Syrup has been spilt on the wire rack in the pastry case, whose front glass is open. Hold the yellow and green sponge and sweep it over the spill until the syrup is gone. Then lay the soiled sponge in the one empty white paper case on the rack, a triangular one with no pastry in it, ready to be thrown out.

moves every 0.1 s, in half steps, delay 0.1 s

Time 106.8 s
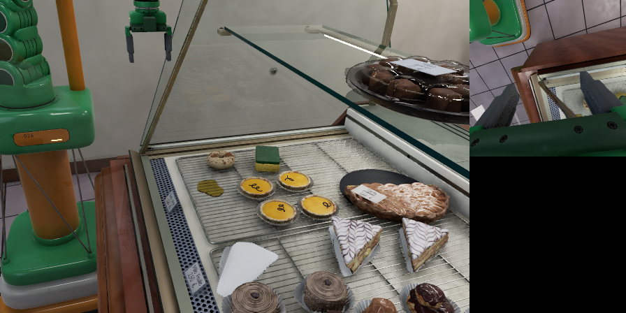C528 R440573529501600500595499531094e389462539

hold
R485496494499494502500
R465488483499484502500
R452480469500476500500
R450476456500470500500
R459476444500466500500
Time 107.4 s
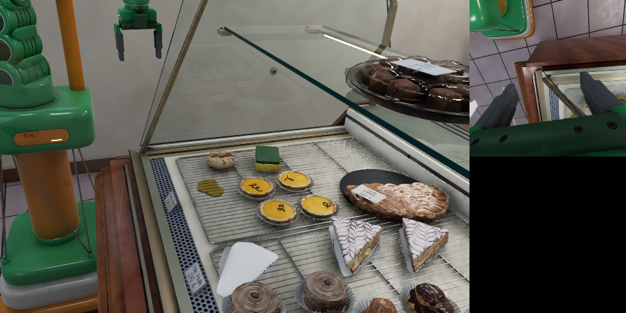C528 R431569523501600500588500547094e379460533

R472480435499464502500
R488484429499462502500
R499488423500462500500
R511492420500464500500
R522494417499464502500
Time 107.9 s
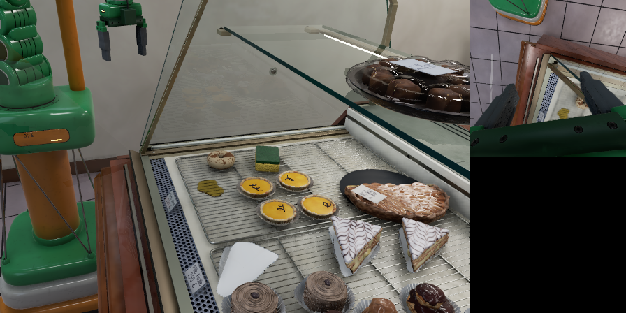C528 R429565504500600500567499574094e374460515

R530498415499464502500e522522423
R537502413500464500500
R544508412500462500500
R552508410498462499500
R556512411498464499500
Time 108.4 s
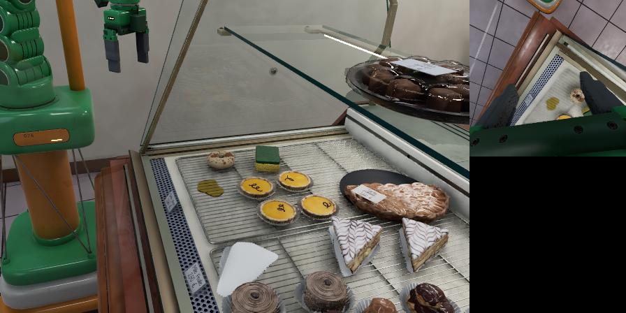C528 R439566481499600501538499592094e382467495

R560518412498464499500
R564520413497464497500
R568522414497464495500
R569524419497466495500
R570530423497466495500
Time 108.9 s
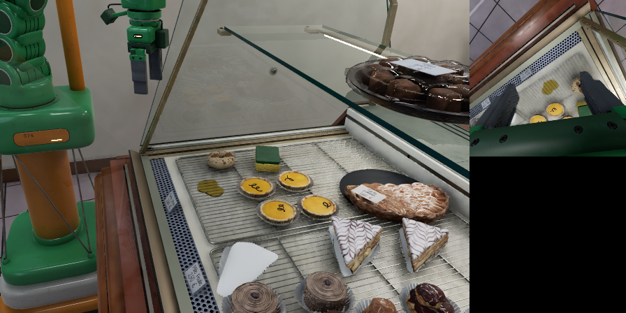C528 R456571458501600501507499600094e399479482

R574530424498464493500
R577534427498464491500
R575534435499466489500
R570534444499470489500
R568534452501470488500
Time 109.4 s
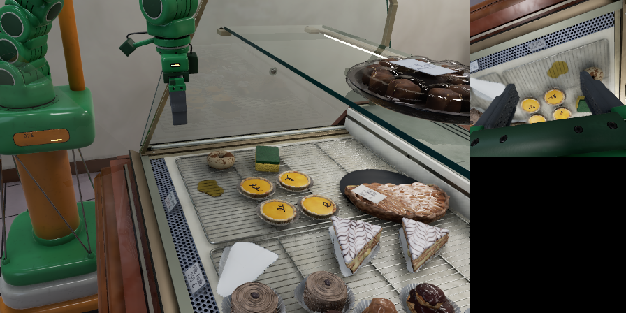C528 R475580439507600503476499597094e418494475

R567534456502470486500
R568540462502470484500e554558475
R568542470505468483500e548556467
R568540478507468481500e542554459
R567544490509470482500e537558460
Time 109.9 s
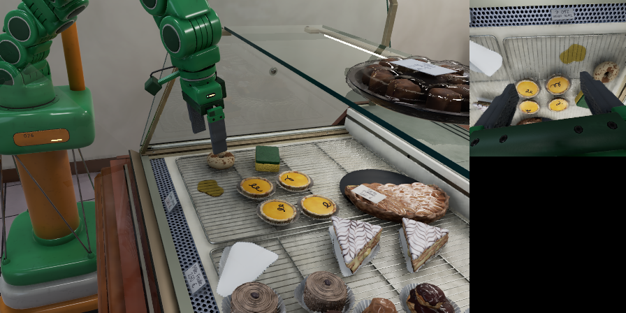C528 R492590430518598511449499586094e433510468

R565542498511470480500e534566465
R561540512513470481500
R556538525515470481500
R553534534516472479500
R546536547517472482500
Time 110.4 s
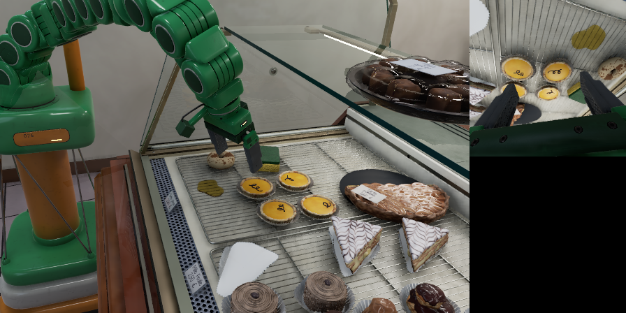C528 R507601433527592529428500569094e441528460

R543530559519472482500e518544480
R540530568521472485500e517540482
R537528580520472487500e522542493
R535524590520472487500e525538507
R533520602520472489500e525522508
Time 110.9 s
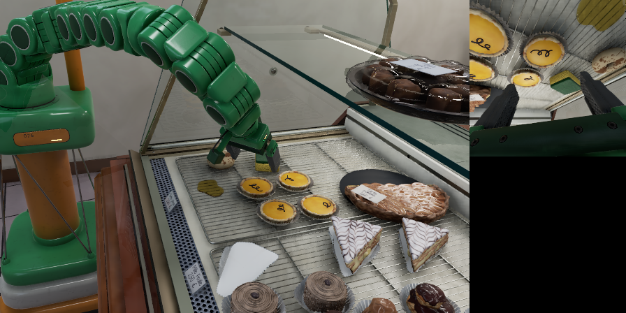C528 R517609453528581552412500548094e447539458

R526518606519472490500
R519514602516476494500
R518512591514480495500
R514508574509484496500
R509506554507488498500
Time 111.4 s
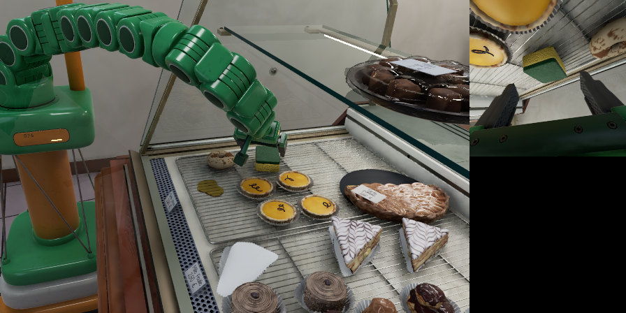C528 R522613477520572566404500528094e454543464

R504502532
R501500513502498501500
hold
hold
R506516508498496499500
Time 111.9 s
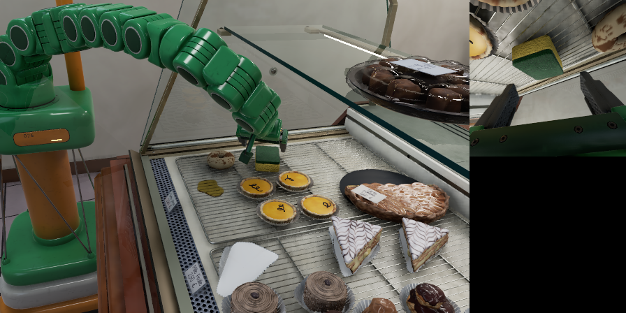C528 R523613481518571568403500526094e455543466

R512532516496492501500
R513544522496490501500
R511550520496492501492
R508542517
R503528511
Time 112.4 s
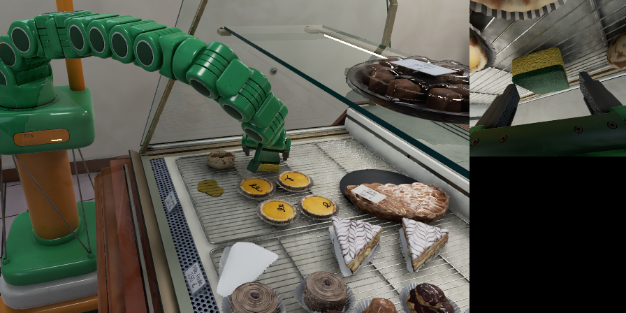C528 R526624486513573567402500519086e461552469

R501514504
hold
R500500500500500500467
hold
hold
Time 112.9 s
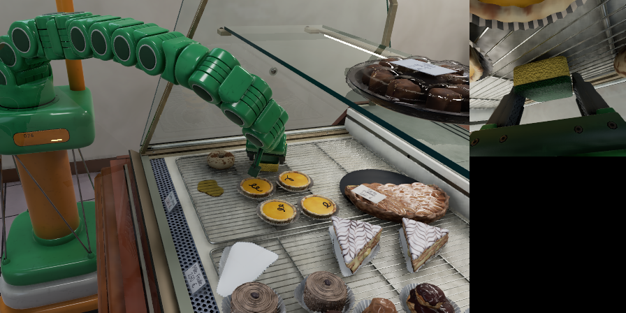C528 R526626486513573567402500519059e461553469

hold
hold
hold
R496490499500510500500
R491478496500520500500
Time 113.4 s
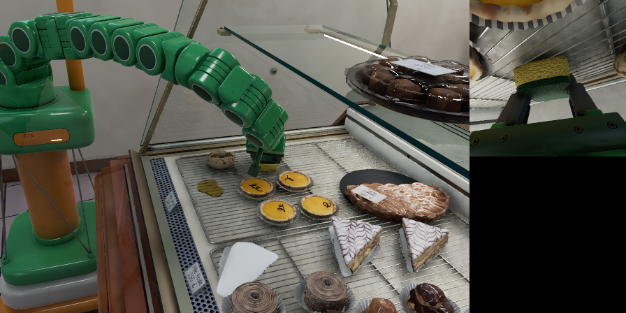C528 R525625486515573567402500522054e460551469

R488468489498528499500
R485470486499534502500
R484468483500538500500
R483474479500538500500
R482476475498538499500
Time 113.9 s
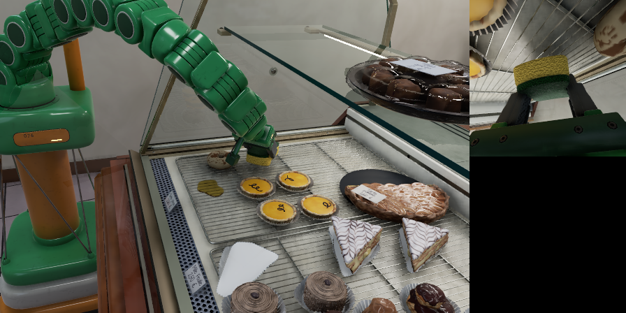C528 R522618483535573559414500551054e448533469

R480480472498538501500
R479482470499538502500
R478484467500538500500
R475486462498536499500
R471492461499536502500
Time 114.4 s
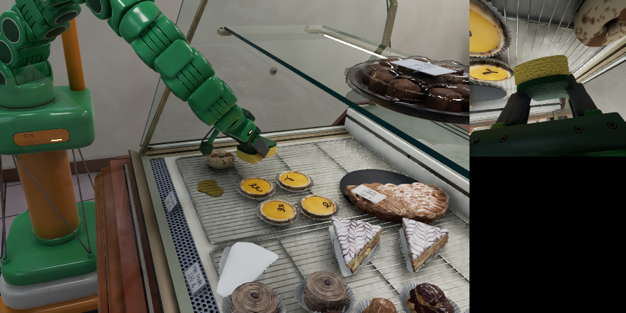C528 R516614475553573543437500577054e434521467

R470488455499538502500
R468492455499538502500
R464494449498538499500
R458496448498538499500
R455498441499538502500
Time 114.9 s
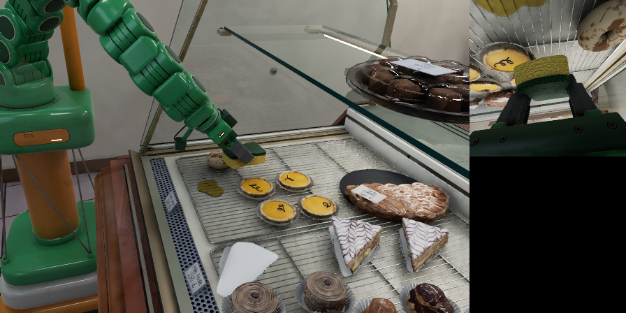C528 R507611461565572522468500595054e419515464

R450506437499538502500
R444508428499538502500
R442512423499536502500
R444526421499536502500
R454536424498534501500
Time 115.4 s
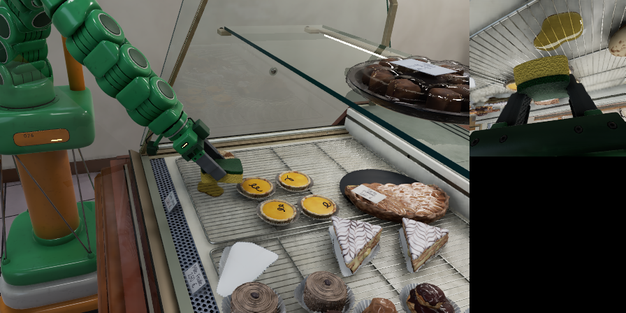C528 R492615442568573499502499600054e404517458

R472540441498526501500
R490536460499518502500
R499520481500510500500
hold
hold
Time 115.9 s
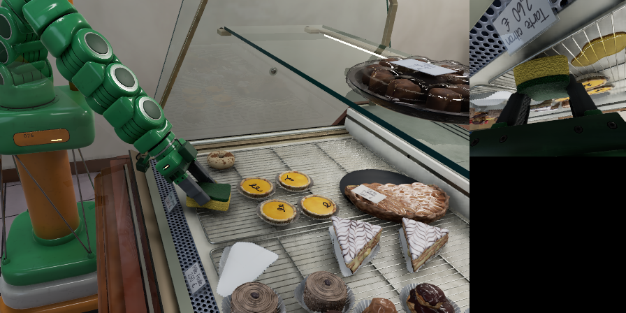C528 R489622433567573489516499599054e401523455

hold
hold
hold
hold
R502498501
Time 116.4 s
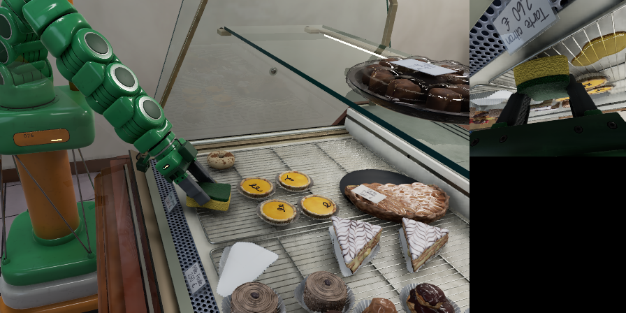C528 R489622433567573489516500599054e401523455

hold
hold
hold
R500508506
R499518512
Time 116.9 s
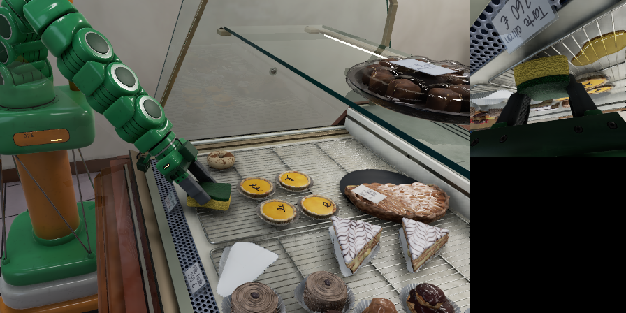C528 R489622434567573489516500599054e401524455

R500518515500502500500
R498510514
R498504522500504500500
R498500531
R497500536499502502500
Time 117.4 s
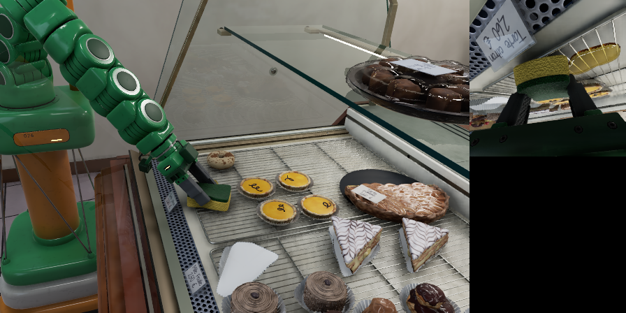C528 R489625439567573487519500598054e399527457

R496502540499502502500
R497502545500504500500
R498500541
R498500541500502500500
R498500541502502501500
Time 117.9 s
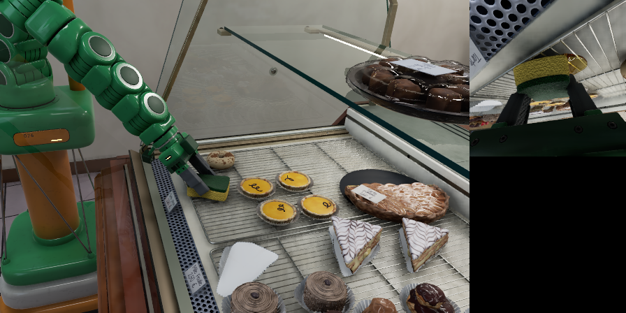C528 R488625450567573485521500598054e395529460

R499500535502504501500
R499500527
R502500509500502500500
R503500490e512492501
R502500476e518488496
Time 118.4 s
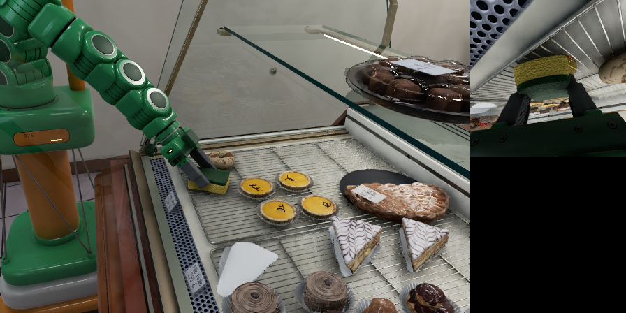C528 R488625455566573484523499597054e396529462

R501500465500502500500e514490493
R502500461
R503500464
R501500473498502499500
R500502485
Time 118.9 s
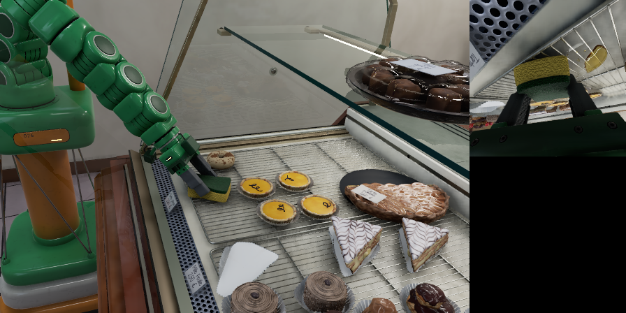C528 R489625446566573483525500597054e398528460

R499502504
R498500522
R496500538500502500500
R496500547
R499498543
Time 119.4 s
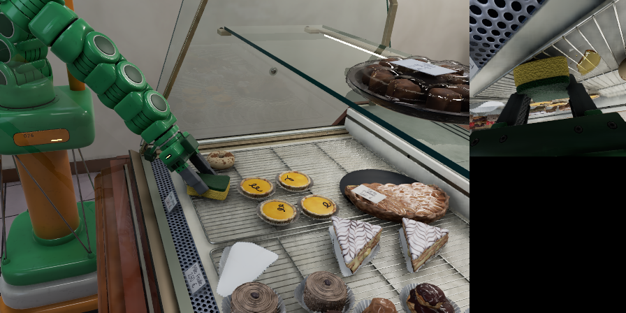C528 R488625452566573482526500597054e396529462

R500496531
R499498520501502502500
R499498512
R498490506500500500500
R498476501
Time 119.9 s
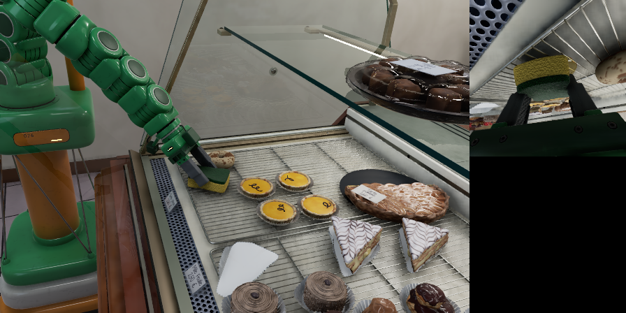C528 R488624457566573482527500596054e396528464

R490444497
R483414495
R475410492
R474426489
R484458492
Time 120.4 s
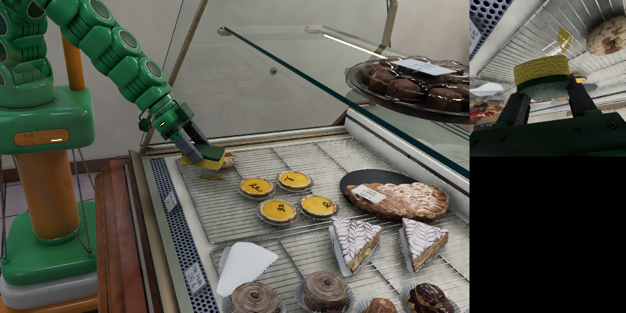C528 R483606456566573481527500596054e393508469

R495484497
hold
R501498498
hold
hold
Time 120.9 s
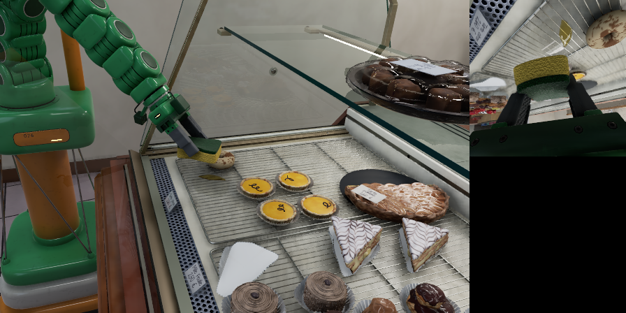C528 R482604455566573482527500596054e392506470

R508514508500498500500
R516530517500494500500
R523546524500492500500
R523554529500492500500
R520556526500494500500
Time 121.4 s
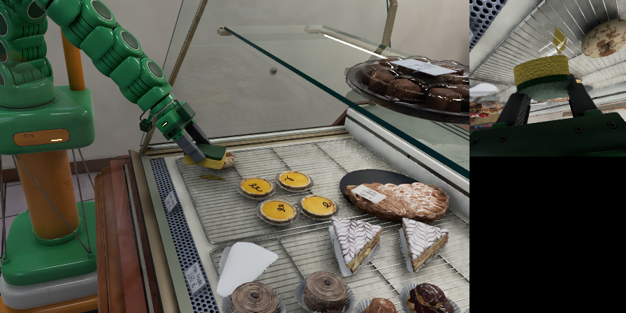C528 R486613460566573485522500598054e396515467

R515552521500496500500
R512544511
R507538506
R503528503
R501516504
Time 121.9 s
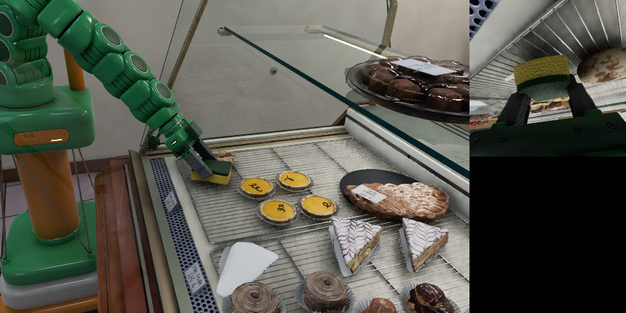C528 R489624463567573486520500598054e398527465

R495506503
R491502504
R487500503
R485500500
R498500499
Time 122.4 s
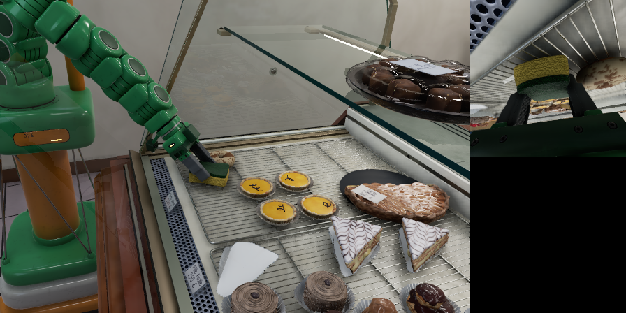C528 R487625464567573486520500598054e395528464

R513500497
R521500497
R521500497
R506500500
R491500504
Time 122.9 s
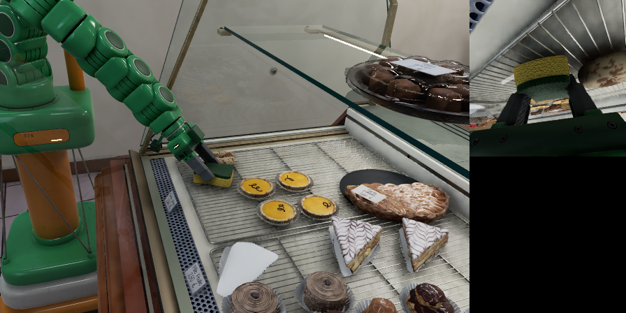C528 R491625463567573486520500598054e400528465

R480500505
R479500501
R490500491
R503500482
R505498472
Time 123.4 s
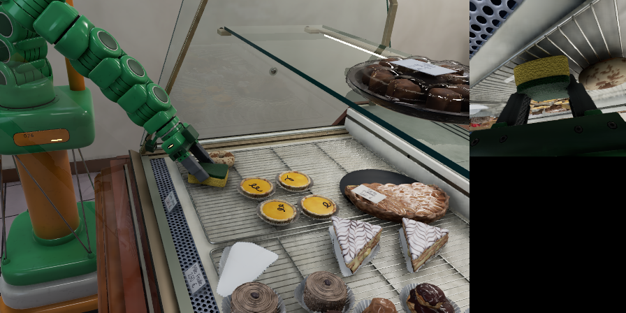C528 R488625462567573486520500598054e396528464

R502496469
R495490472
R490480477
R483470471500502500500
R480466466500504500500
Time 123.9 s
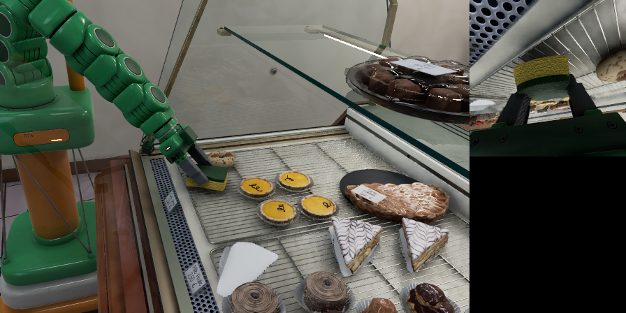C528 R486621454567573486521500598054e395523462

R481472468500504500500
R487480478500504500500
R493490488
hold
hold
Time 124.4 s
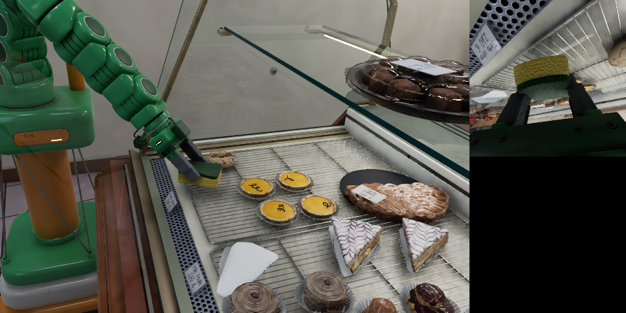C528 R483617449566573484523500597054e393518461

hold
R507504522500498500500
R513510547500496500500
R515518560500496500500e505528512
R515526560500496500500e504538509
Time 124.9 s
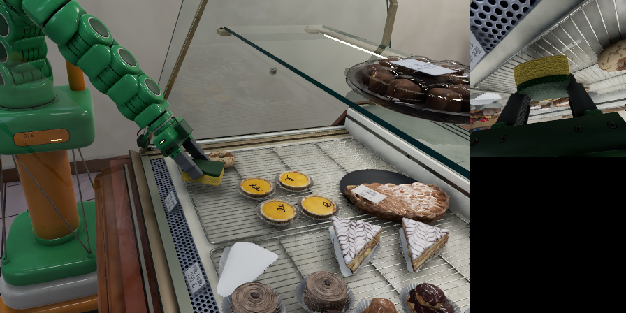C528 R485619457566573485521500598054e394521463

R511528544e507536506
R507526522
R503518511
R503510503
R511504499
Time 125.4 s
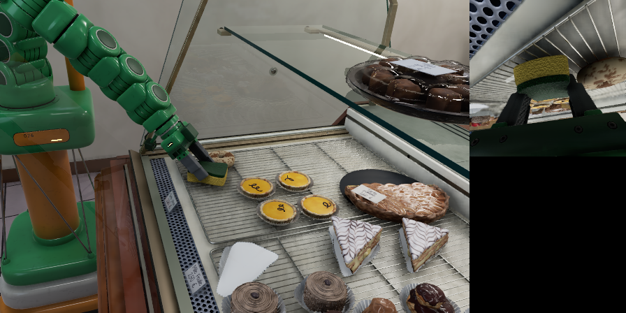C528 R487625464567573486520500598054e395528464

R521502497
R526502496
R521500497
R503500503
R482500504
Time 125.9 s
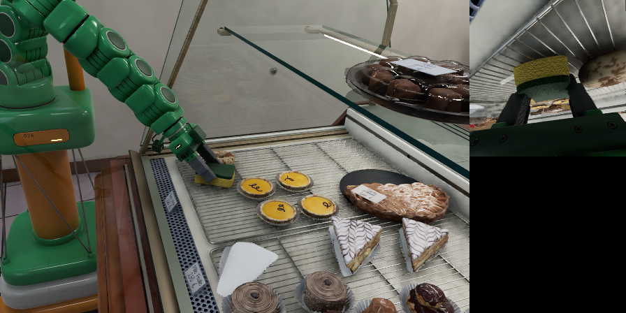C528 R491625463567573486520500598054e400528466

R470500505
R469500506
R492500500
R516500496
R527500493
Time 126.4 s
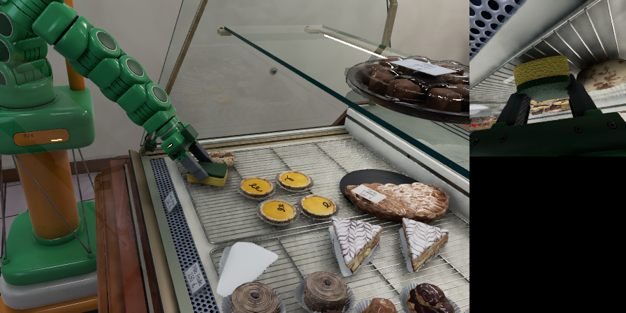C528 R488625464567573486520500598054e397528464

R525500492
R507500487
R490498483
R482498475
R483498471
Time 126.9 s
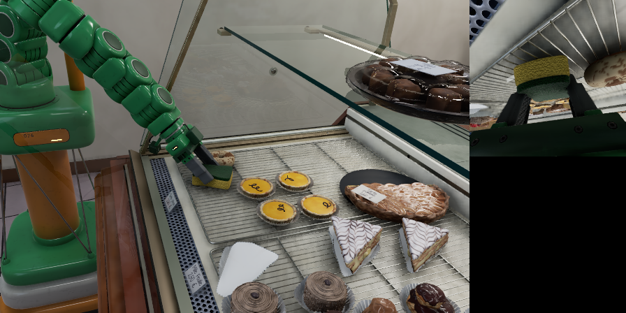C528 R489625459567573486520500598054e398528464

R487490472
R488478474
R487468470
R486466465500504500500
R488472468500506500500
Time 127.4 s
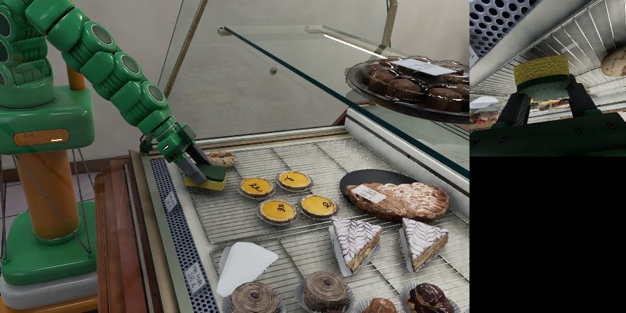C528 R485619451566573485521500598054e395521462

R491480477
R495490488500502500500
hold
hold
hold
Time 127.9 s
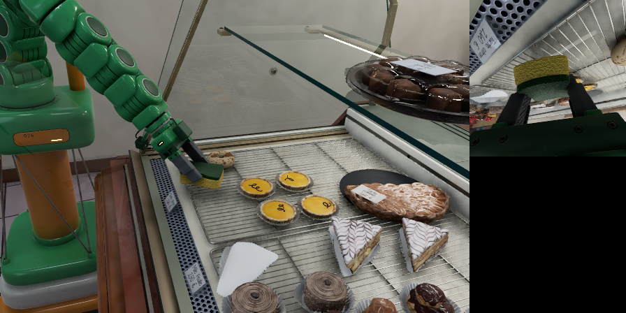C528 R484617448566573484523500597054e394518461

hold
R508496477502510499500
R516494453504520499500
R521494435505528497500
R524494430505532497500
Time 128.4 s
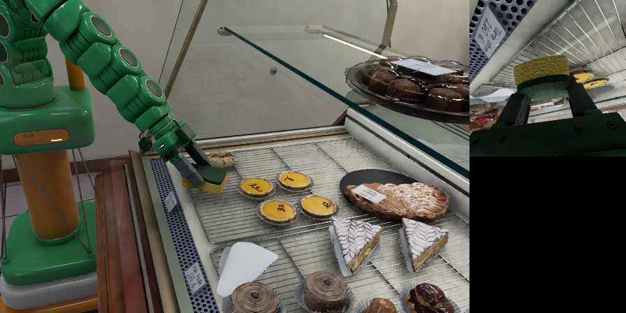C528 R487616439564573478535497594054e399517462

R524492430503536495500
R524490432502536492500
R522490438502536492500e533512507
R521494442502538492500
R522494446500538492500
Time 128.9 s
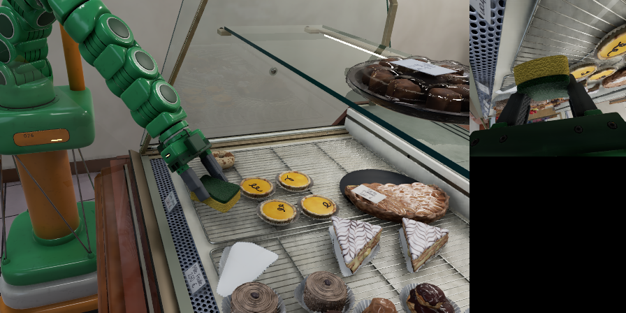C528 R494614422558571461563491577054e410519464

R521494450500538494500
R518492453500538494500
R520490454500538492500
R520490456500538492500
R518494461500536494500
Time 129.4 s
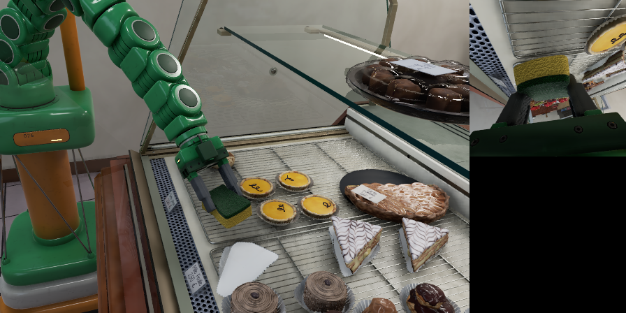C528 R499613409546568444585485551054e425521469

R516494461500538494500
R518490461500538494500
R517494465502538494500
R515496465502538494500
R515500467502536494500
